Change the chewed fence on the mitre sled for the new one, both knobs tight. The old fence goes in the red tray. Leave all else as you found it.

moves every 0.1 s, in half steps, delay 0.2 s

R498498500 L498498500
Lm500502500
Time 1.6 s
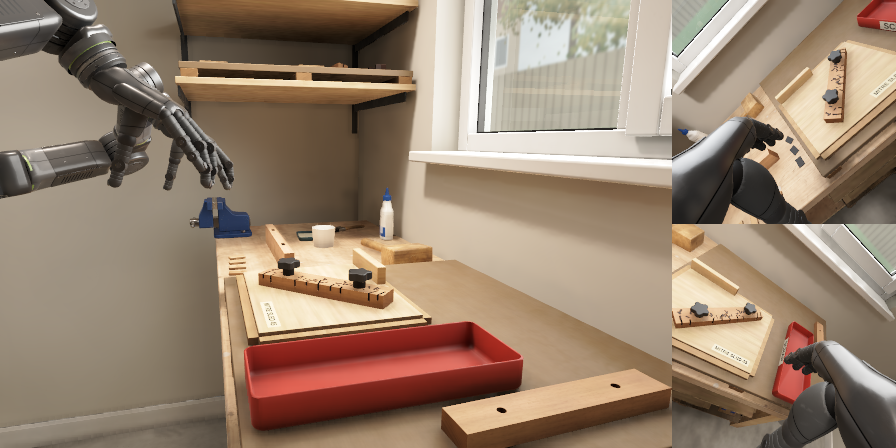C510 R444514399500600500599500513096t515488623i521606624m504606625r487607622l472604602e403492323 L431524481500600500401500488096t515512623i521394624m504394625r487393622l472396602e367509538

Li498500500m500519499r500511501l500502501
Li496500500m500544485r500542494l502524507
Li495500500m501555462r502563467l506554496
Lm502540457r503550448l507561468
Li498500500m502517469l505538455
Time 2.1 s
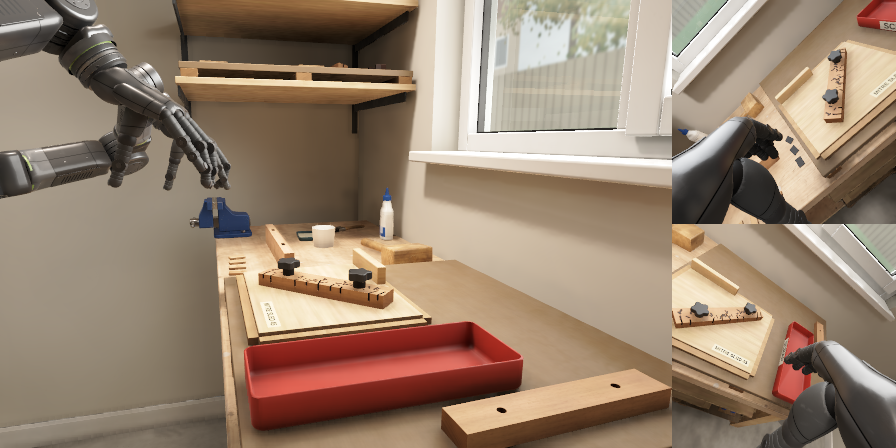C510 R444514399500600500599500513096t515488623i521606624m504606625r487607622l472604602e403492323 L431524481500600500401500488076t515512623i517395624m505448599r488450602l476438605e367509538

Lm501504488l501511465
Lm500501494l500500486
Lm500500496r500499495l501500495
Ll501499497
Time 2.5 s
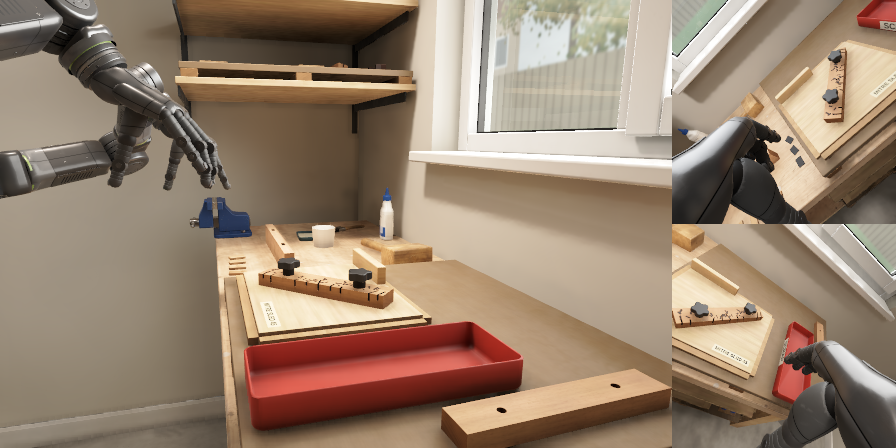C510 R444514399500600500599500513096t515488623i521606624m504606625r487607622l472604602e403492323 L431524481500600500401500488072t515512623i515395624m506457578r490460571l478462563e367509538

Ri501500500r500489501l500498501 Lm500500498r500500498l501500498
Ri502500500m501500500r500458494l502476507 Lr500500499l500499499
Ri502500500m502500500r502437467l506446496
Rm502500500r503450448l507439468
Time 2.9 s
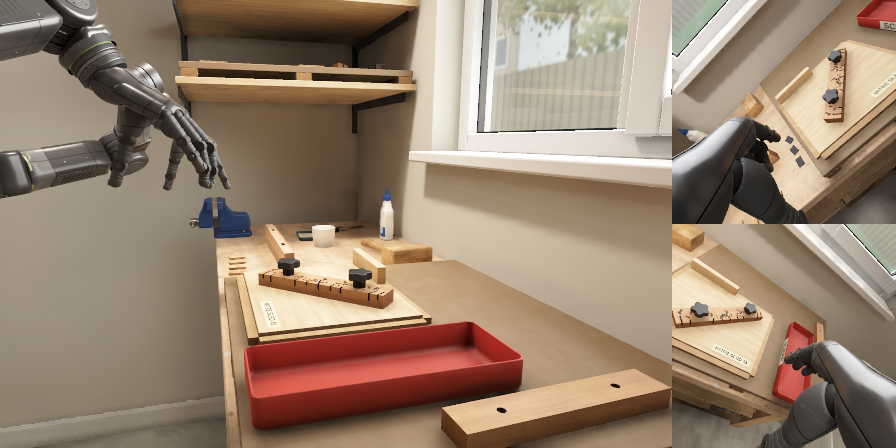C510 R444514399500600500599500513096t515488623i522605624m504606625r487589622l472597606e403492323 L431524481500600500401500488072t515512623i515394624m506456574r490460567l479462560e367509538

Rl505462455
Rl501489465
Rl500500486
Rr500501495l501500495
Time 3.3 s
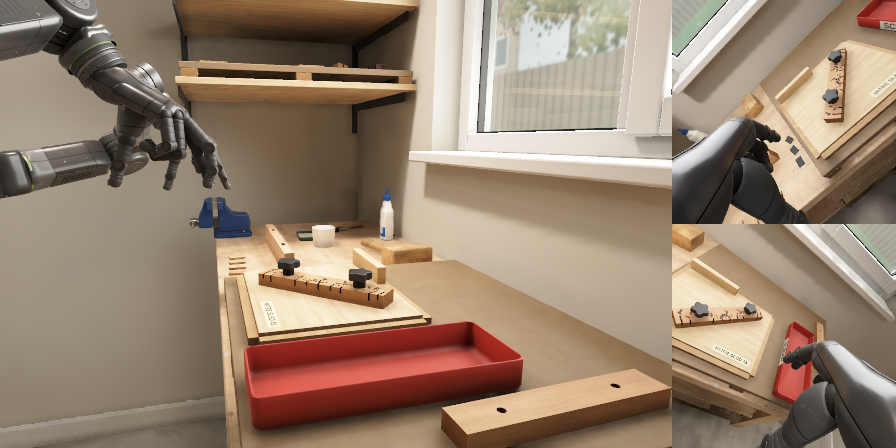C510 R444514399500600500599500513096t515488623i523606624m506606625r490539571l478538564e403492323 L431524481500600500401500488072t515512623i515394624m506457574r490460566l479461560e367509538

Rl501501497 B503500502
Rr500500498l501500498 B511499506
Rr500500499l500501499 B522497512
B533495518
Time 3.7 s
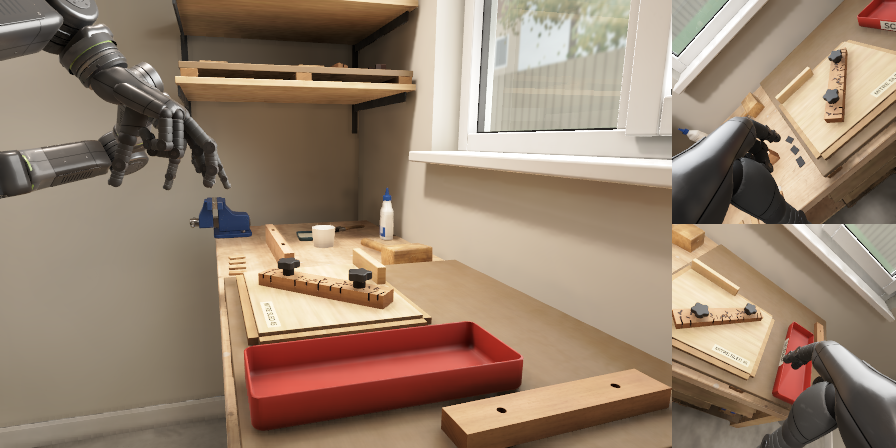C510 R445513400500600500599500513096t515488623i523606624m506606625r490540567l479538560e406492324 L431523482500600500401500487072t515512623i515394624m506457574r490460566l479461560e368509539

B542495523
B549495526
B554494529
B556494530
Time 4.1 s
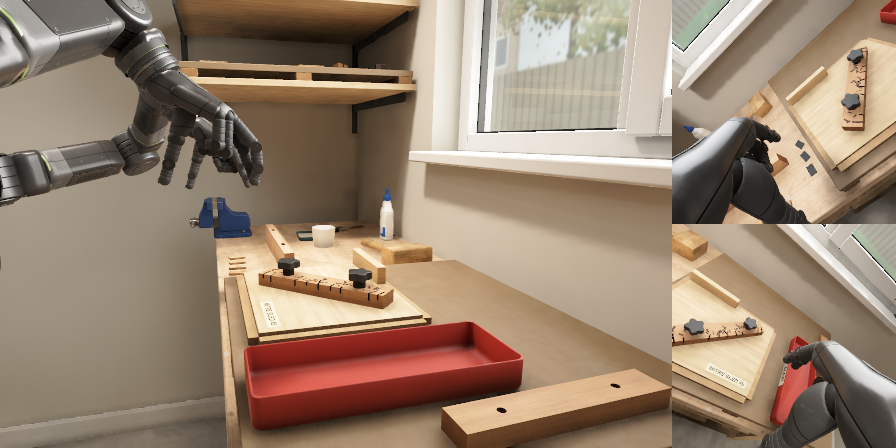C510 R464514409500600500598500520096t515488623i523606624m506606625r490540566l479539560e430492330 L445524489500600500402500480072t515512623i515394624m506457574r490460566l479461560e377509542

B557494531
B554494530
B549494527
R493496497 B543495524
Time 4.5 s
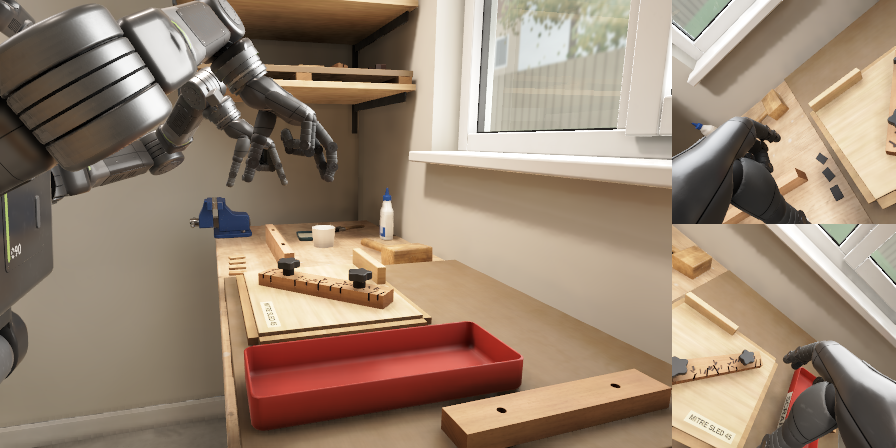C510 R493514425500600500595501530096t515488623i523606624m506606625r490540566l479539560e461492342 L465524503500600500405500470072t515512623i515394624m506457574r490460566l479461560e390509547

B535496519
B526497514
B515498508
hold
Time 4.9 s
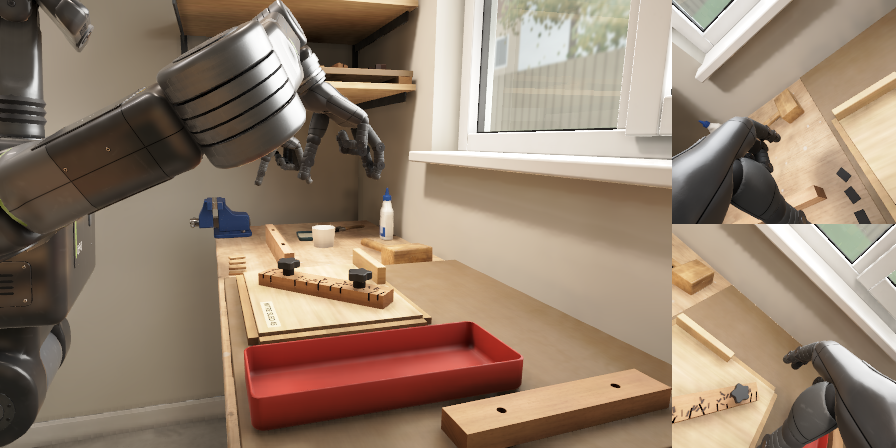C510 R505514434500600500594500535096t515488623i523606624m506606625r490540566l479539560e482492350 L473524510500600500406500465072t515512623i515394624m506457574r490460566l479461560e398509552

hold
B500500500 E499500
E486504
E459513
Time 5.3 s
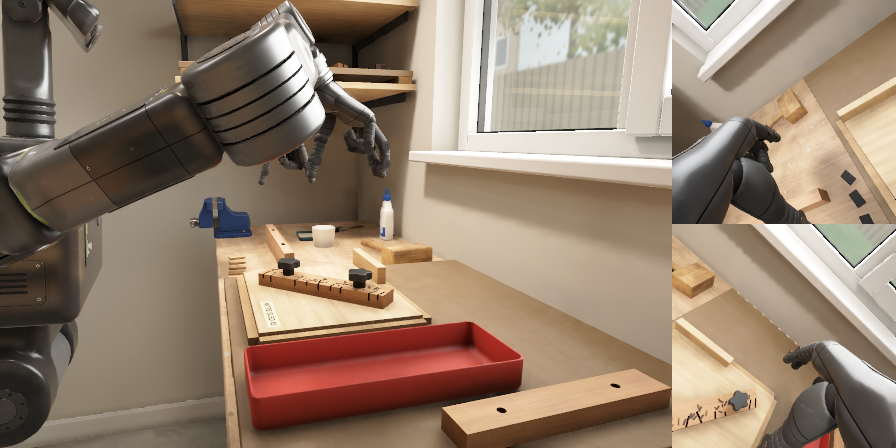C510 R505513434500600500594500535096t515488623i523606624m506606625r490540566l479539560e483492351 L473523511500600500406500465072t515512623i515394624m506457574r490460566l479461560e398509552

E425523
E397531
E384535
E391533
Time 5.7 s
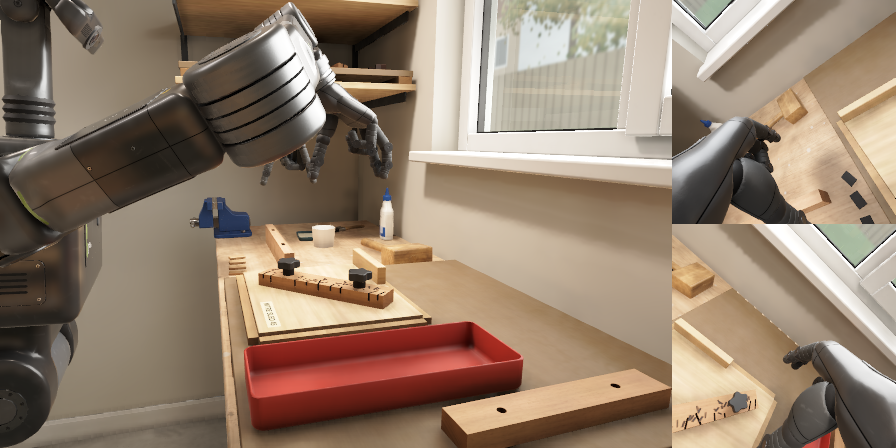C510 R506514435500600500594500535096t515488623i523606624m506606625r490540566l479539560e484492351 L474524511500600500406500465072t515512623i515394624m506457574r490460566l479461560e399509552

E415526
E449515
hold
hold
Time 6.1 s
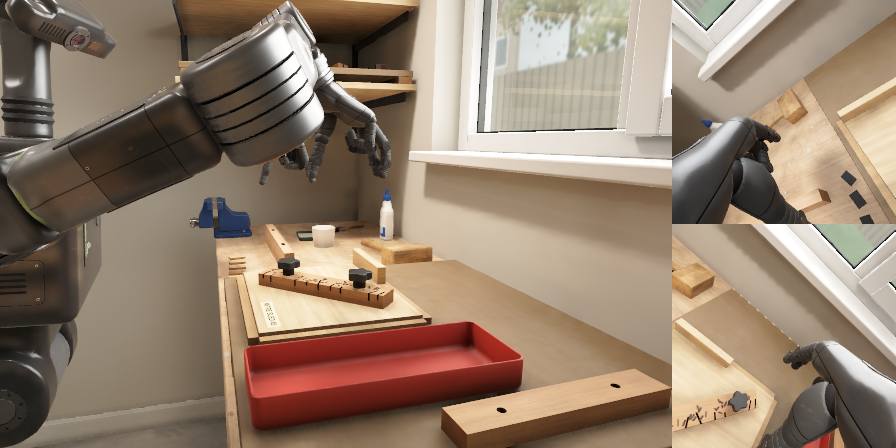C510 R506514435500600500594500535096t515488623i523606624m506606625r490540566l479539560e484492351 L474524511500600500406500465072t515512623i515394624m506457574r490460566l479461560e399509552

hold
hold
hold
hold
R500500473t500504501i500493501m500496500 L501504475500498500500t500496501i500503501
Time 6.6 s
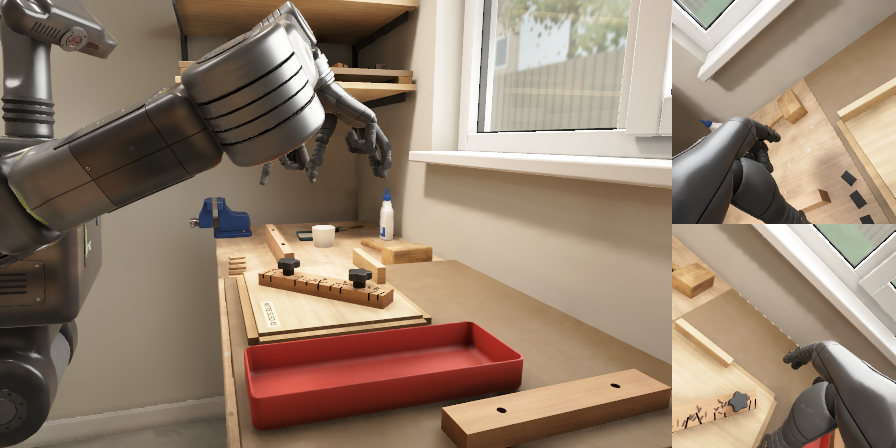C510 R506514435500600500594500535096t515488623i523606624m506606625r490540566l479539560e484492351 L474524511500600500406500465072t515512623i515394624m506457574r490460566l479461560e399509552

R503504446t500509501i500488501m500491500 L503512450500494500500t500491502i500509502
R506506417t500511501i500486501m500488500 L505522421500492500500t500489501i500511501
R508508398t500513500i501489500m500488500 L508526404500490500500t500487500i500512500e564486466
R508508388t500505500i501496500m500490500 L507528392500488500500t500490500i500511500e567468459
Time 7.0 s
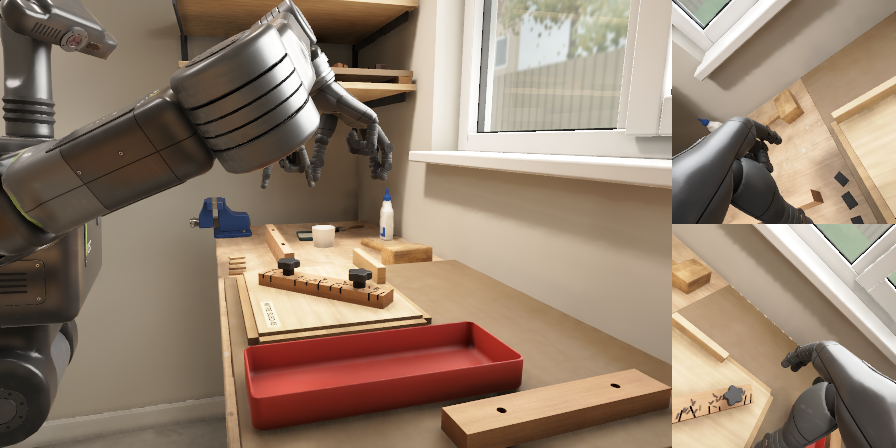C510 R507515426500600500594500535084t515496624i523593626m506598625r490540566l479539560e482495343 L475526503500600500408500462059t515504625i515403626m506457574r490460566l479461560e404508549

R508508388t500505500i500498500m500495500 L507528392500488500500t500489500i500512500e566452447
R508510388t500505500i500498500m500499500 L505532392500488500500t500497500i500502500e568450438
R509510390t500515500i499493500m500496500r500500498l500500498 L506530396500488500500t500488500i500510500m500500499r500500499l500500499e565446431
R509508390t500503500i500499500m500498500r500500499l500500499 L505530399500490500500t500499500i500502500m501500500r499500500e564456427
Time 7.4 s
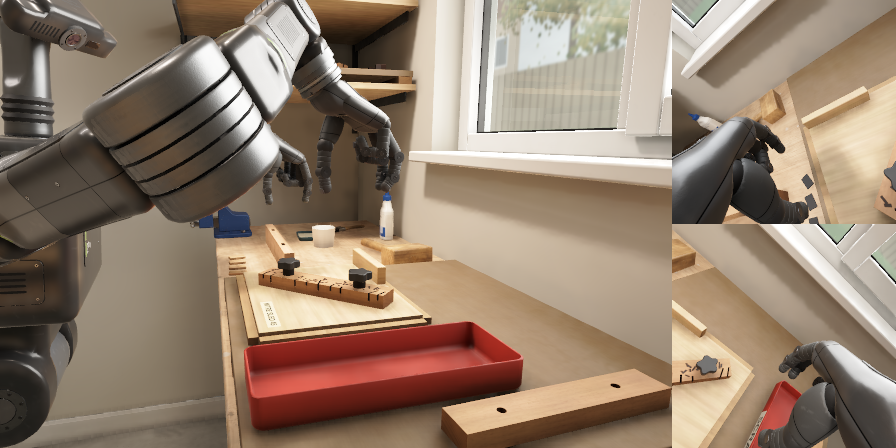C510 R509517401500600500594500535067t515506624i524587626m506589625r490540566l479539560e474502324 L477534479500600500412500453041t515492625i515415625m506457574r490460566l479461560e418500539

R508508388t500497500i500502500m500499500 L506532405500490498500t500497500i500504500m500500501e555454425
R507508392r500500501l500500501 L505534419500490498500t500495499i500507499m500500501e550472430
R505508399 L503536438500492500500t501478497i502523496m500500497r500500497l500499498e543490442
R504506413t500499500 L500538461498494500500t500499500i500499500m500500499r501500500l500500501
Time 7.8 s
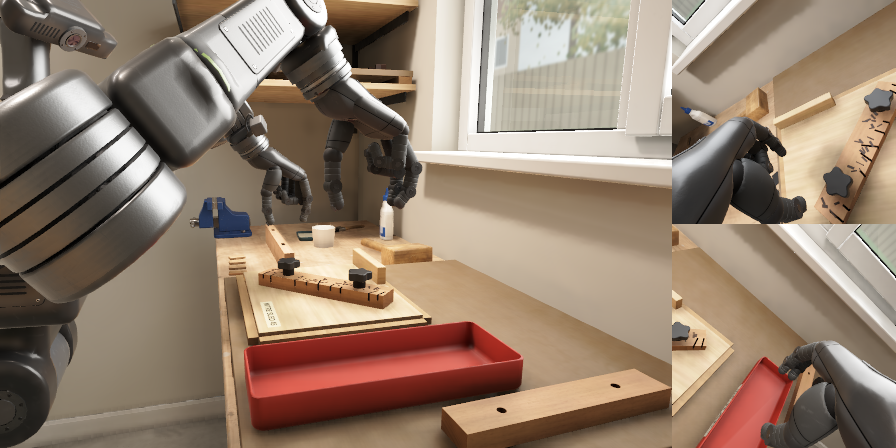C510 R511519381500600500594500535065t515507624i524587626m506587625r490540565l479539559e461509309 L478540462500600500415501448032t515486625i515422625m506457575r489460566l479461559e430492524

R505504427 L498536482498494500500m500500501l500500501
R504502442 L499522494m500500502
R502502454
R500500473
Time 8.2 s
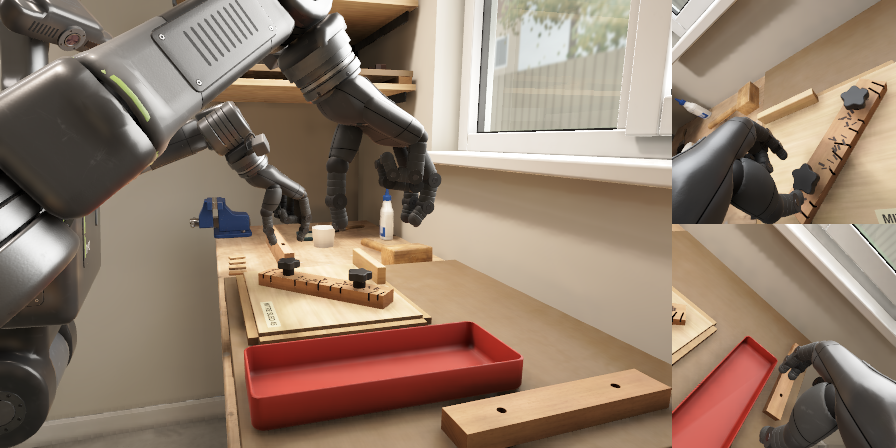C510 R512521365500600500594500535066t515506624i524588626m506587625r490540566l479539560e452514302 L478547456500600500417500444030t515484625i515422625m506457574r490460566l478461560e435494519

hold
hold
hold
hold
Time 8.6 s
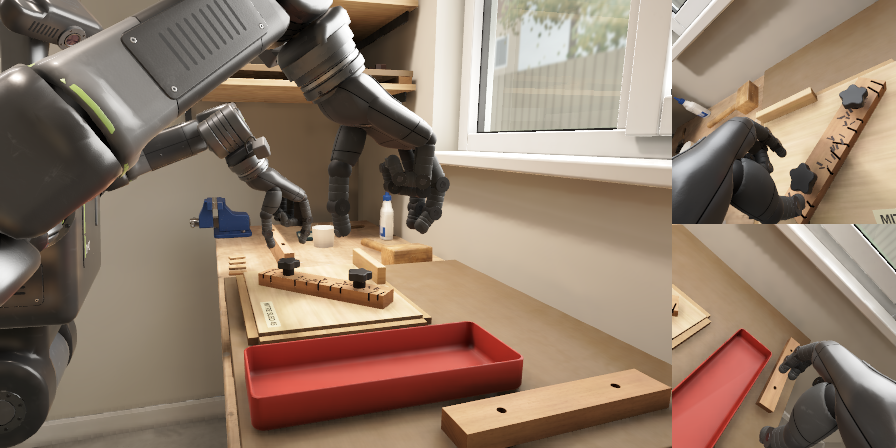C510 R513521361500600500594500535066t515506624i524588626m506587625r490540566l479539560e450515300 L478547456500600500417500445032t515485625i515421625m506457574r490460566l478461560e435494519

hold
R497496503 L497498503
hold
R497496505 L497496503
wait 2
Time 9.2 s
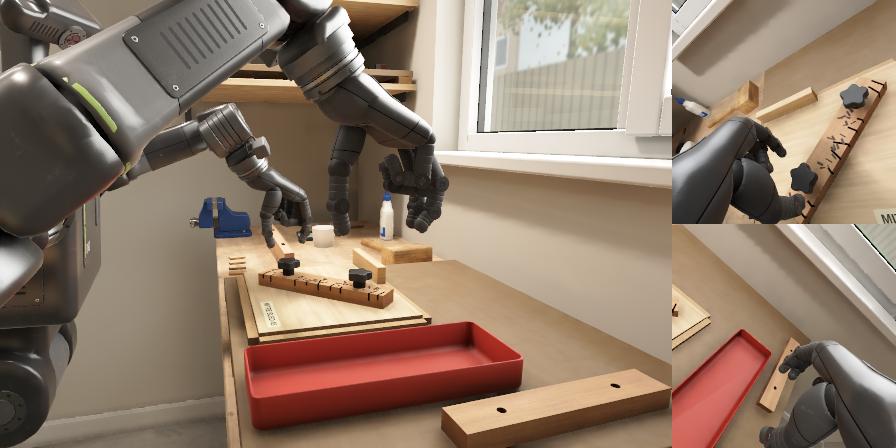C510 R512521361500600500594500535066t515506624i524588626m506587625r490540566l479539560e450514300 L478547456500600500417500445032t515485625i515421625m506457574r490460566l478461560e435494519

hold
L498520502
L499542504
L499554504
L499548504
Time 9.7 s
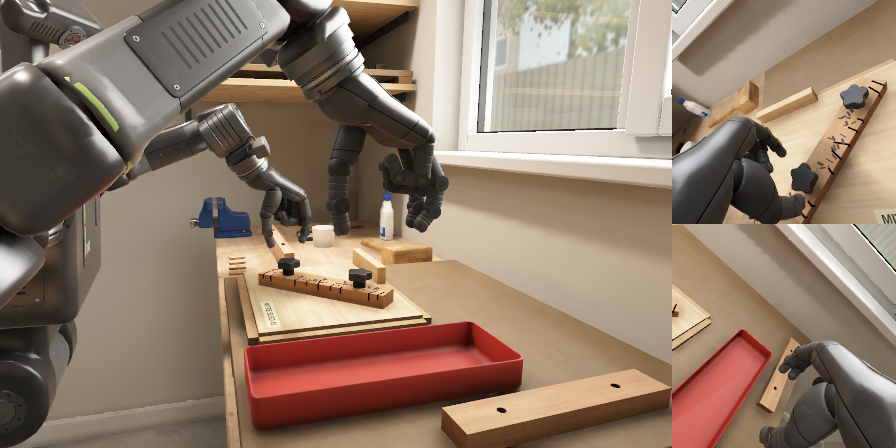C510 R512521361500600500594500535066t515506624i524588626m506587625r490540566l479539560e450514300 L478550456500600500417500445032t515485625i515421625m506457574r490460566l478461560e435496519

L498528502
L498510500
hold
hold
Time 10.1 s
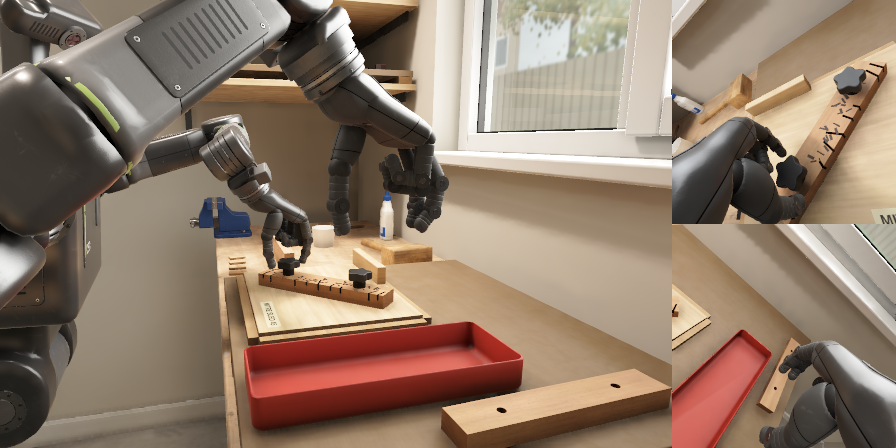C510 R513521362500600500594500535066t515506624i524588626m506587625r490540566l479539560e450514300 L478557457500600500417500445032t515485625i515421625m506457574r490460566l478461560e437500519

hold
Lt500493500i500505500
hold
Li500505500
Lt500500499i500505500
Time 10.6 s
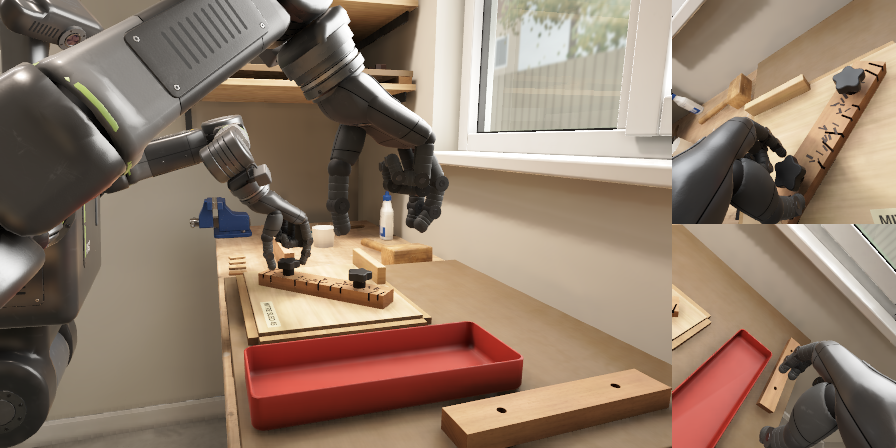C510 R513521361500600500594500535066t515506624i524588626m506587625r490540566l479539560e450514300 L478557457500600500417500445025t515481625i515425625m506457574r490460566l478461560e437500519

Lt500501500i500505500
Lt500499500i500501500
Lt501490498i501508498m500500498r500500499l501500499
Lt501481496i502516496m500500497r500500497l501500497
Lt501476494i502521494m500500497
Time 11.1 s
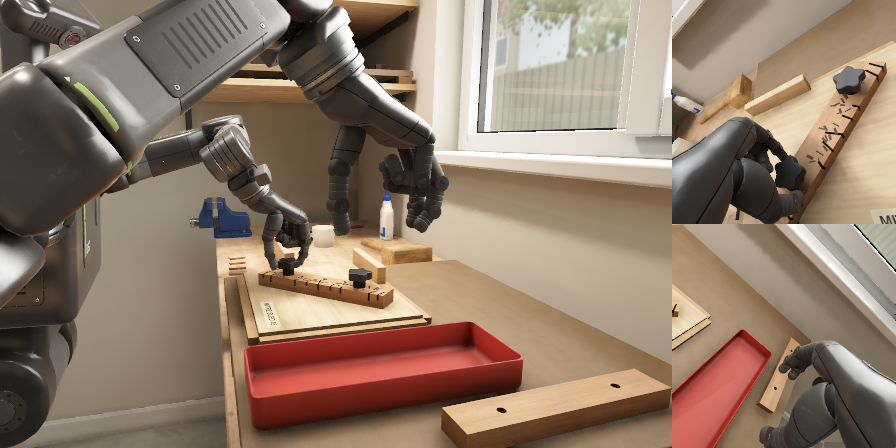C510 R513521361500600500594500535066t515506624i524588626m506587625r490540566l479539560e450514300 L478557457500600500417500445023t515480624i516428625m506457574r490460566l479461559e437500519

Li502521494m500500497r500500497l501500497
L498498502500476500500t502477494i503522494m500500497r500500497l501500498e511490475
L498498502500434500500i503522494m500500497l500500498e521454436
L498498500502400500500m500500497r499500497l500500498e523422399
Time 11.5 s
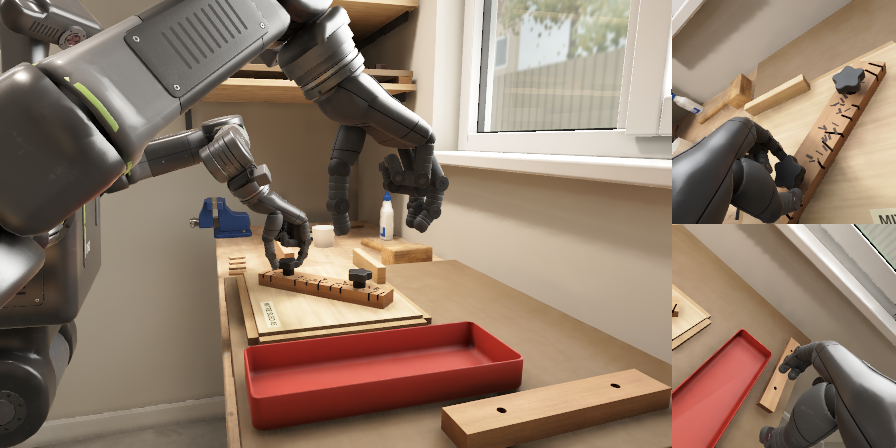C510 R512521362500600500594500535066t515506624i524588626m506587625r490540566l479539560e450514300 L478557457500600500424499436021t515479624i516429625m506456569r491460561l480461556e437499518

L498498500502384500500e517420388
L498498502500380500500m500500497r500499497l500499498e515448399
R497496503 L498498502500380498500e526516441
L497498503500406500500m500500497r500499498l500499498e532558477
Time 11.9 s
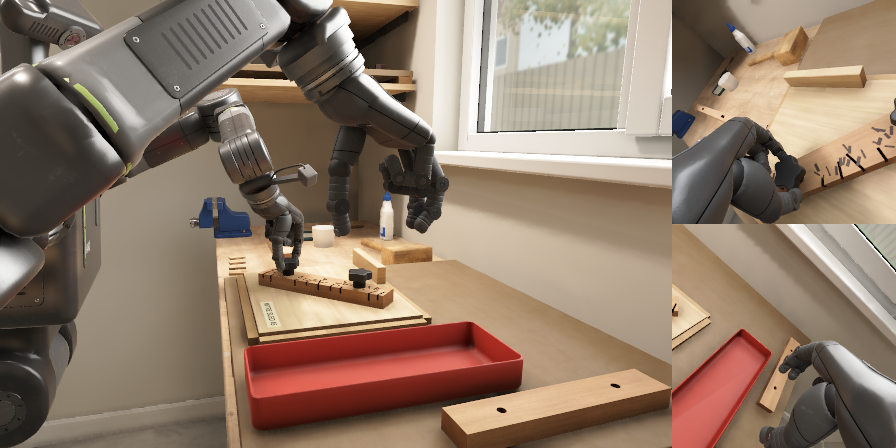C510 R513521361500600500594500535066t515506624i524588626m506587625r490540566l479539560e450514301 L479557456500600500482500402021t514479624i516429625m506456566r490460559l479460554e441486499

L497500503500452502500
L497498503
Lm500499499r500499499l500499499
hold
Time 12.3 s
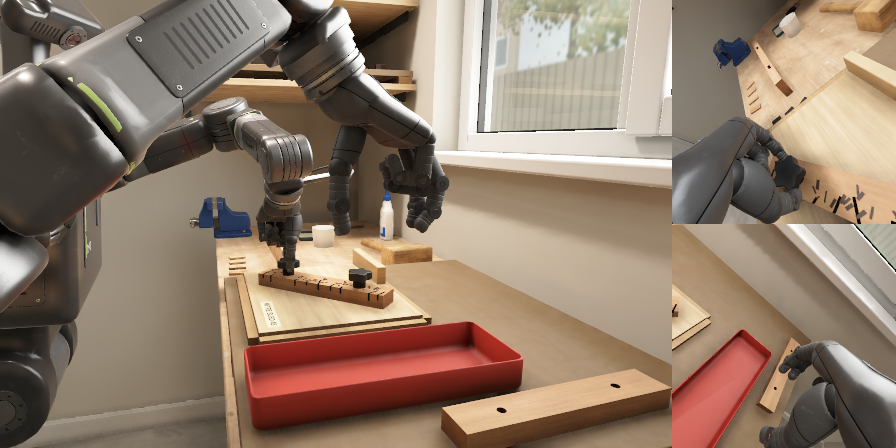C510 R513521362500600500594500535066t515506624i524588626m506587625r490540566l479539560e450514301 L479557457499600501524501403021t514479624i516429625m506456564r490459557l479459552e445493496

Lt502482496i501516496
Lt500494499i500506499
Lt500501500i500499500m500501501r500501501l500501501
Lt500501500i501499500
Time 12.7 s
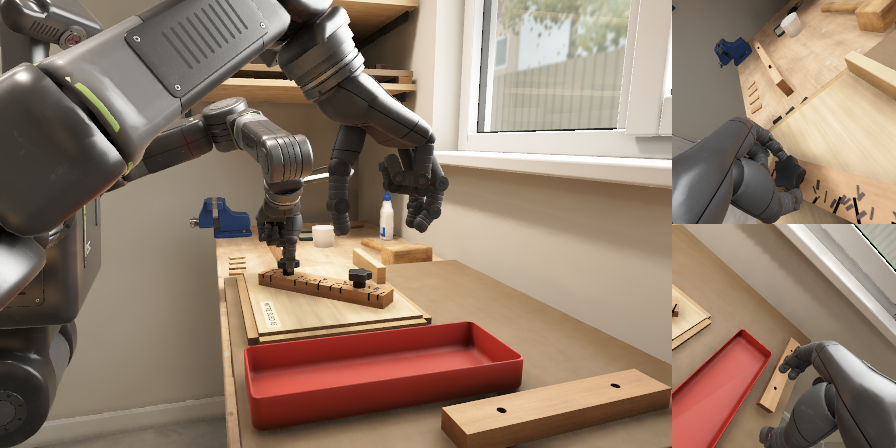C510 R513521361500600500594500535066t515506624i524588626m506587625r490540566l479539560e450514300 L479557457500600501524501403023t515480624i515429625m506455563r490458556l478459551e445493496

Lt500501500i501498500
Lt499501500i500498500
Lt500505500i500494500m500500501r500500501l501500501
Lm500500505r500500503
Lt500503500m500500506r500501503l501501505
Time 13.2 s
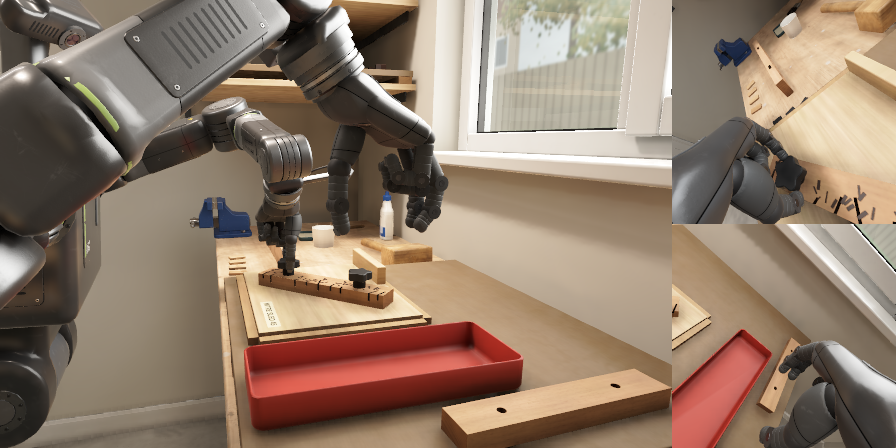C510 R512521361500600500594500535066t515506624i524588626m506587625r490540566l479539560e450514300 L478557457500600501524501403028t515483624i516425625m506456564r490459558l478460552e445493496

Li499498500m500500506r499499505
L498498498m500500505r500500505l500501503
L501498487t500499500m500500504r500500504l500500502
L503498475r500500502l500500502
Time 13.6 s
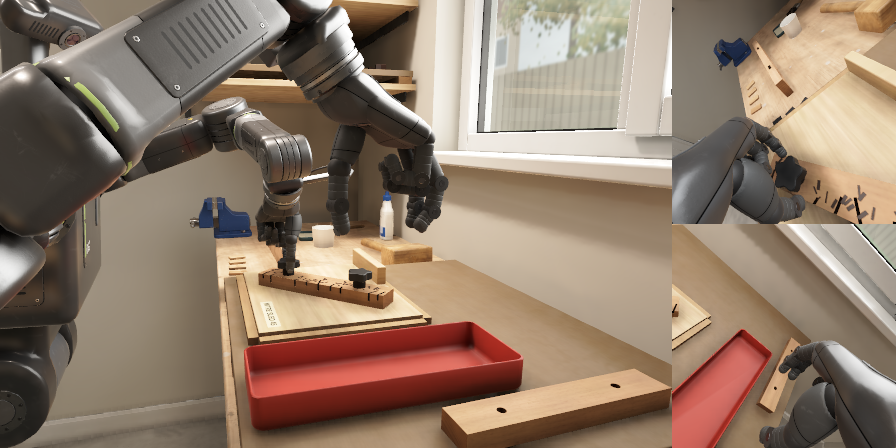C510 R512521361500600500594500535066t515506624i524588626m506587625r490540566l479539560e450514300 L478557457500600501523501403033t515486624i515421625m506457571r490459562l479461557e445493496

L488498472500504500500r500500502
L472498473500512498500l500500502
L467498472498516498500i500506500
L475498469498516500500i500508500
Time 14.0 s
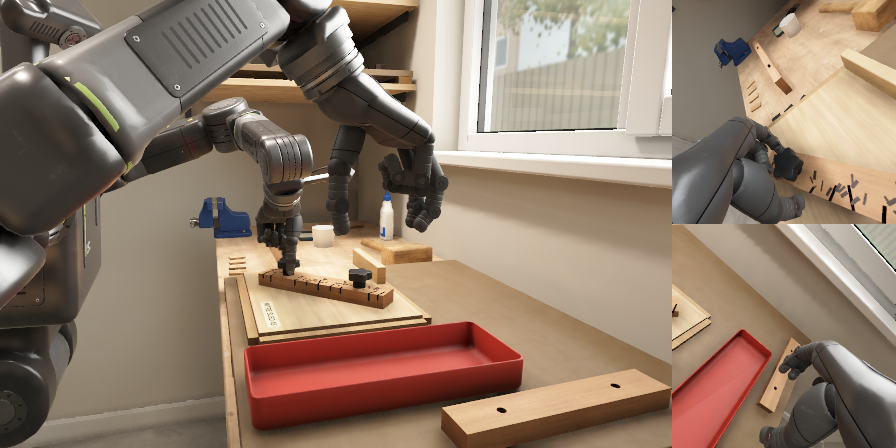C510 R513521362500600500594500535066t515506624i524588626m506587625r490540566l479539560e450514300 L478557453500600501522501402035t515486624i515415625m506457574r490459566l479461559e446493492

L491498467500516500500i501509500
L503498469500518500500i501509500
L518498478500518500500i502509500
L530498489500518500500
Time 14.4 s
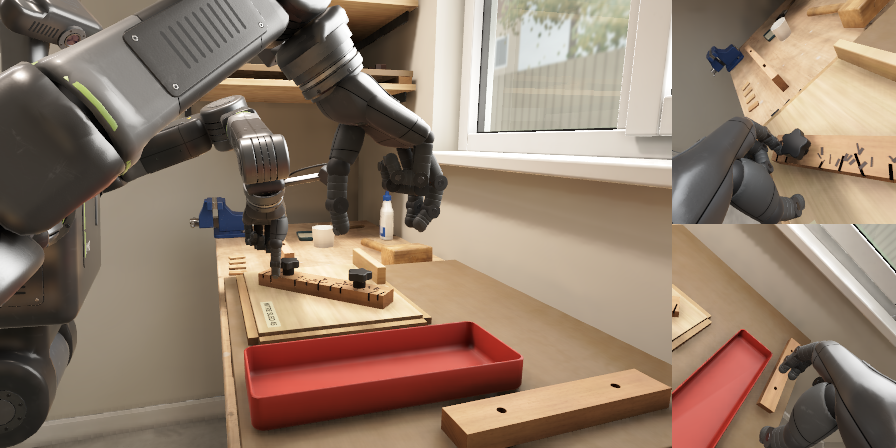C510 R512521361500600500594500535066t515506624i524588626m506587625r490540566l479539560e450514300 L474557446500600501509501400033t515485624i513419625m506457574r490460566l479461560e446493489

L535498503500518498500
L536500515498516498500i502499500
L530500526498516500500i501495500
L522500534500518500500i501492501e498510529
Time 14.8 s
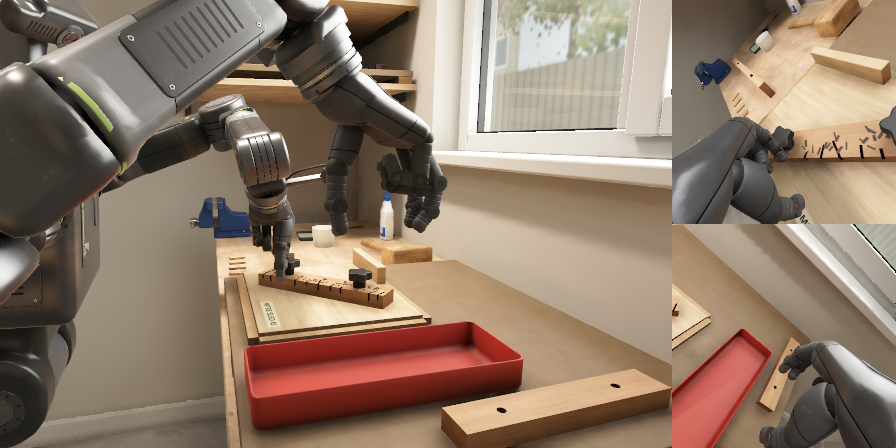C510 R512521361500600500594500535066t515506624i524588626m506587625r490540566l479539560e450514300 L479557444500600501498501400027t515485624i515430625m507457574r490460566l479461560e446493487

L504500536500518500500i500490501
L490500537500516500500i499488501
L474500532500516500500i498489501e485482534
L461498527500516500500i498489501e479464525
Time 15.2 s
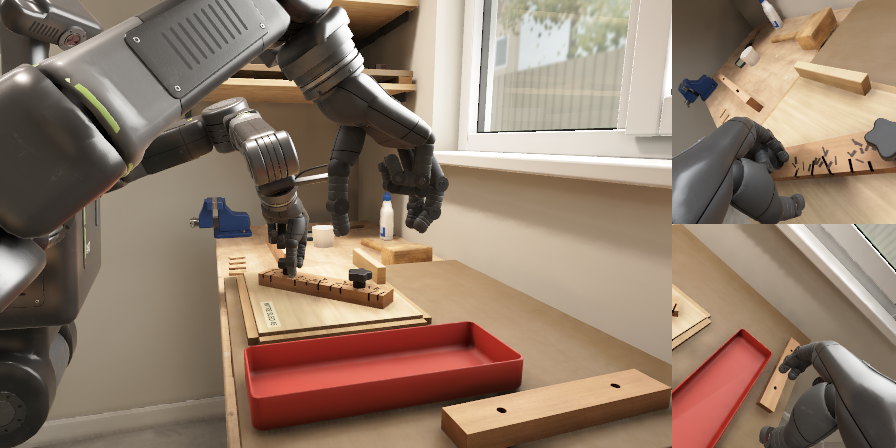C510 R513521361500600500594500535066t515506624i524588626m506587625r490540566l479539560e450514301 L483557450500600500485500401029t515485624i518426625m506457574r490460566l479461560e446494494

L448498515500516500500i498493500e477454515
L447498503500516500500i498499499e478454503
L453498492500516500500i497503499e486468493
L463500481500516502500i497507500e494484493
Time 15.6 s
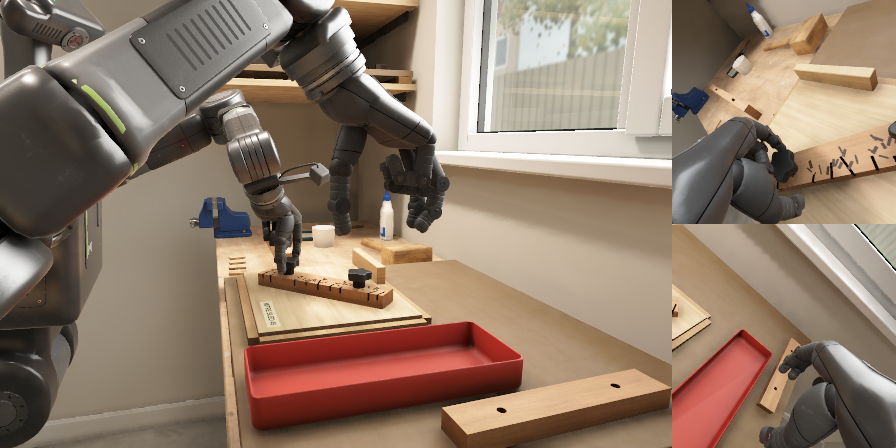C510 R513520362500600500593500535066t515506624i524588626m506587625r490540566l479539560e450514300 L476557453501600500475501403036t515485624i517412626m506457574r490460566l479461560e441485498

L476498475500516502500i498509500
L488498472500516500500i500510500
L504498472498516500500i502510500e510512488
L519498475498518500500i502510500e515528495
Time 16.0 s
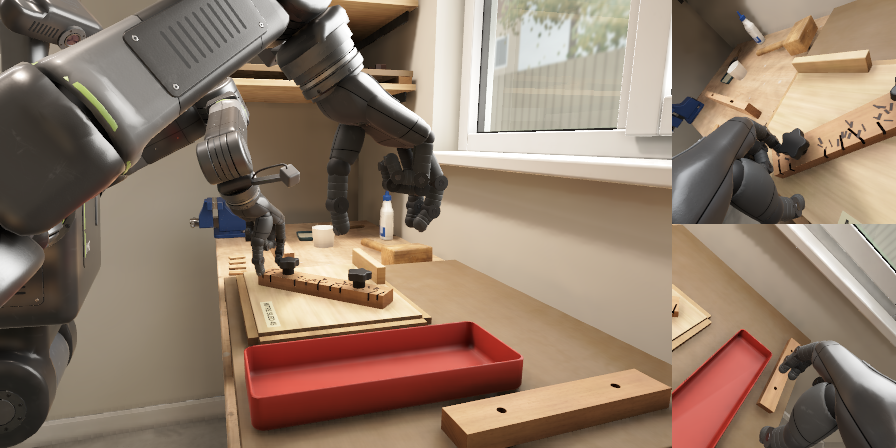C510 R512521361500600500594500535066t515506624i524588626m506587625r490540566l479539560e450514300 L470557449500600501464501407035t515485624i513415625m506457574r490460566l479461560e440483496

L533498483500518500500i502507500e519540502
L540500493500518498500i502501500
L539502508500516498500i502497501e498500509
L531500522500516500500i501494501e488480509
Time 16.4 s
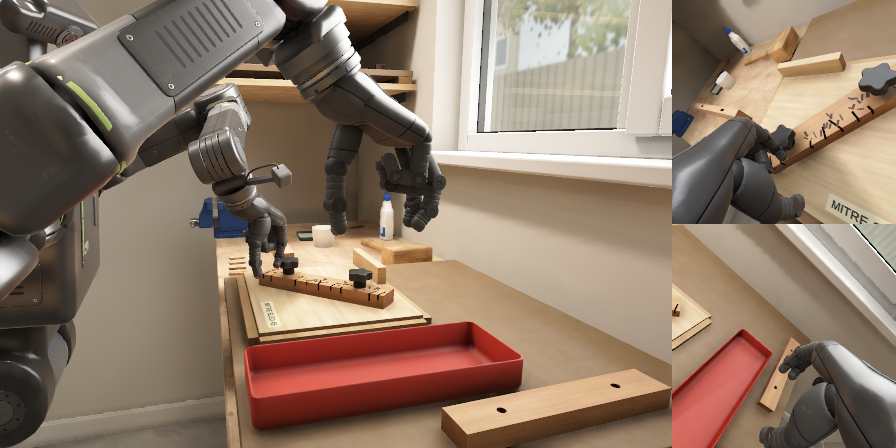C510 R512521361500600500594500535066t515506624i524588626m506587625r490540566l479539560e450514300 L474556444500600501453501412027t515485624i515429624m507457574r490460566l479461560e443489495

L519500533500516500500i500491501e484480522
L508498537498516500500i499489501
L491500543500516500500i498488501
L477500544500516500500i498488501
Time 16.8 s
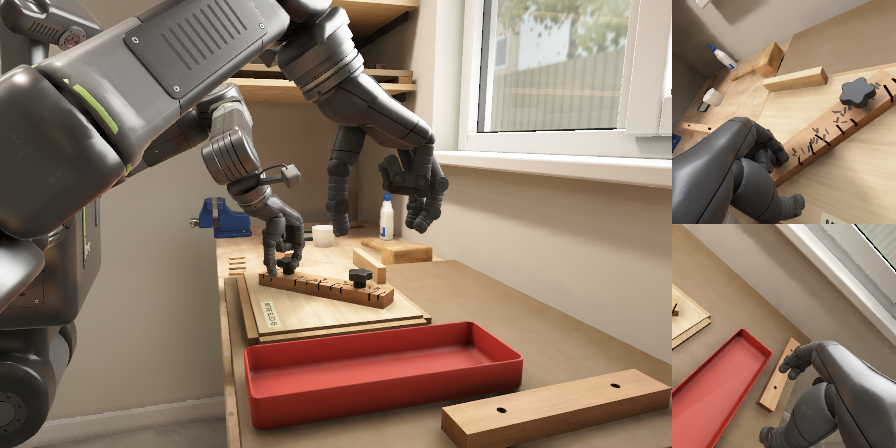C510 R512521361500600500594500535066t515506624i524588626m506587625r490540566l479539560e450514300 L479556448500600500443500418028t515485624i517427625m506457574r490460566l479461560e441486499

L462500541500516502500
L453498531500516500500i496499499
L454496514500514500500i497504499
L457498499500514500500i498507499
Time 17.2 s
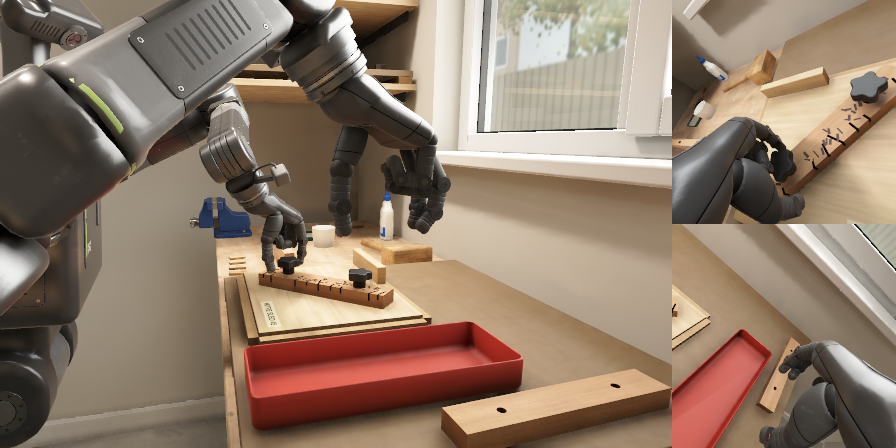C510 R513521362500600500594500535066t515506624i524588626m506587625r490540566l479539560e450514301 L475557455500600500435500424036t515485624i516412626m506457574r490460566l479461560e436485509

L468498486500516500500i500508500
L477498480500516500500i501508500
L493498475500516500500i501506500
L504498471500518500500i502507500
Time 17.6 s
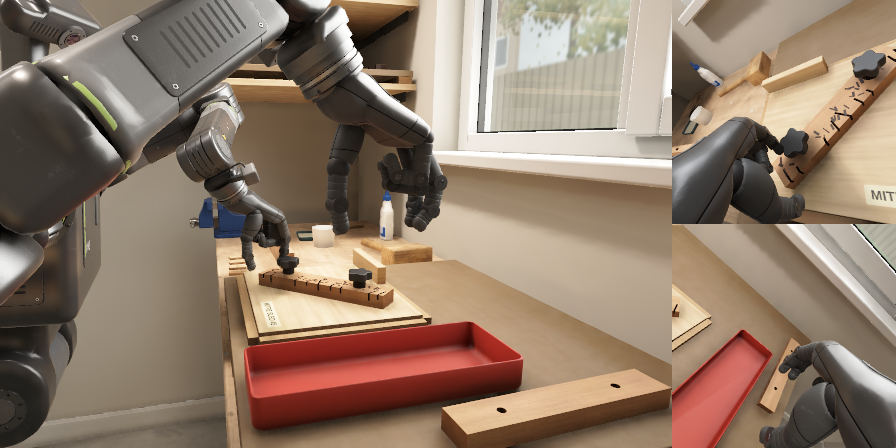C510 R512521361500600500594500535066t515506624i524588626m506587625r490540566l479539560e450514300 L467556454501600500426501433034t515485624i513417625m506457574r490460566l479461560e435484510

L518498469500518500500i502505500
L529500475500518500500i502500501e512516491
L536502488498518500500i502496501
L537502502498518500500i501494501
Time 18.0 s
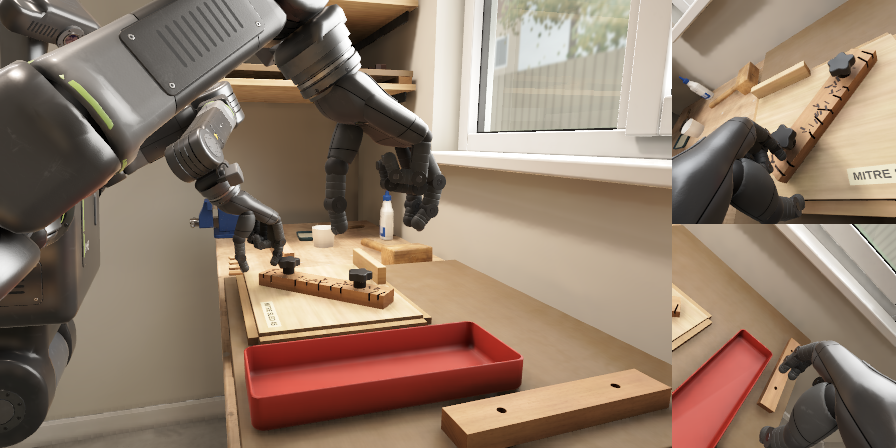C510 R512521361500600500594500535066t515506624i524588626m506587625r490540566l479539560e450514300 L469556448501600501419501442028t515485624i515428624m507457574r490460566l479461560e437485507

L531500520500516500500i500492501
L523500532500516500500i499491501
L509500541500516500500i499491501
L498500548500516500500i498491500
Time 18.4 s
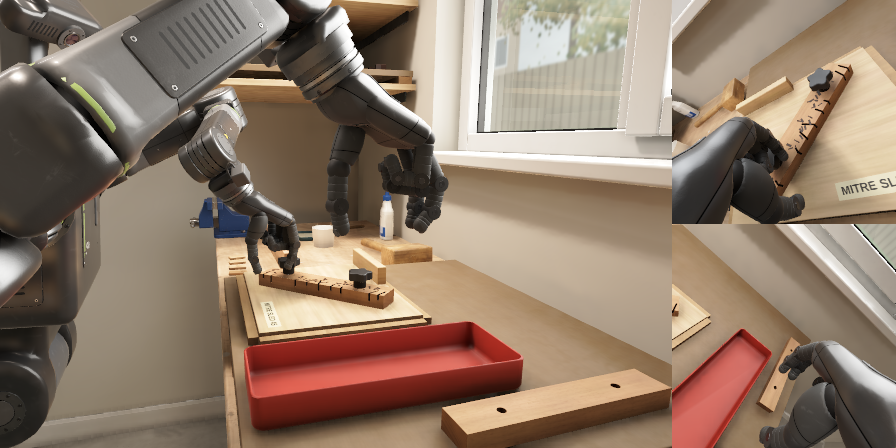C510 R512521361500600500594500535066t515506624i524588626m506587625r490540566l479539560e450514300 L475556448501600500413501451029t515485624i517426625m506457574r490460566l479461560e436487512

L484500550500514500500i498493500
L471500547500514500500i498500499
L465500534500514500500i497505499
L462498523500516502500i497508499
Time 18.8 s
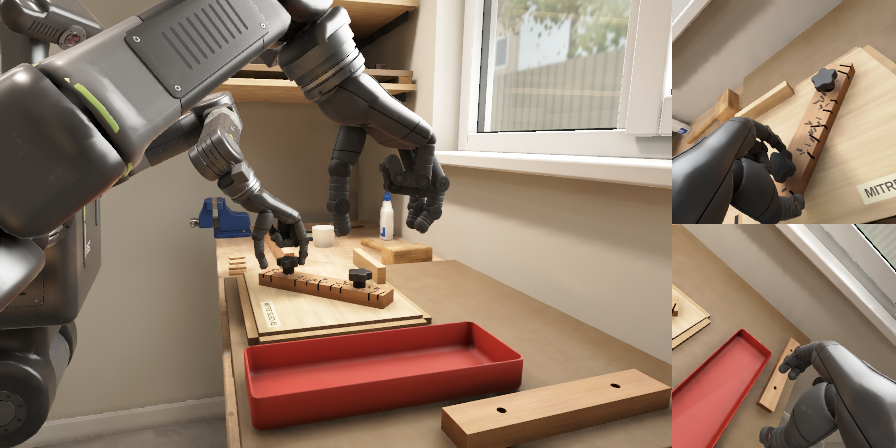C510 R513521361500600500594500535066t515506624i524588626m506587625r490540566l479539560e450514301 L475556456501600500408501461036t515485624i516412626m506457574r490460566l479461560e430489523

L462498506500516502500i498510500e480496519
L468498493500516500500i500510500e487490507
L477498480500516500500i502510500e499492496
L487498470500518500500i502508500
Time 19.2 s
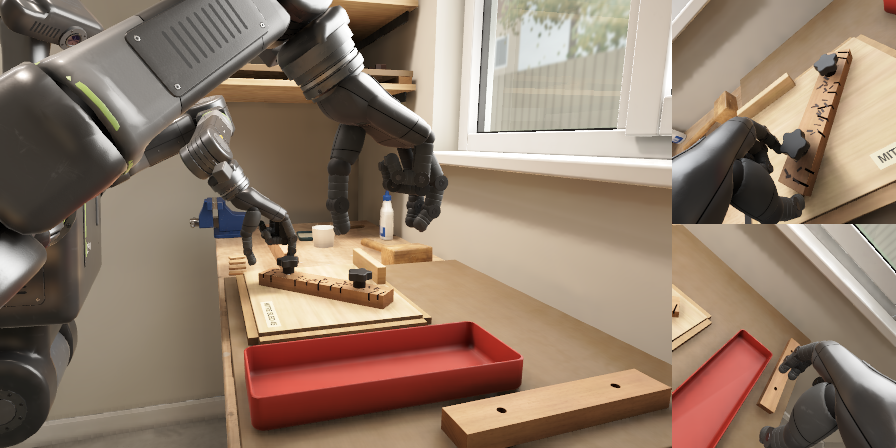C510 R512521362500600500594500535066t515506624i524588626m506587625r490540566l479539560e450515301 L467556459500600500404500473034t515485624i513417625m506457574r490460566l479461560e425488528

L500500463500518500500i502505500
L513500464500518500500
L525500474500518500500i501497501
L532500485500518500500i501494501
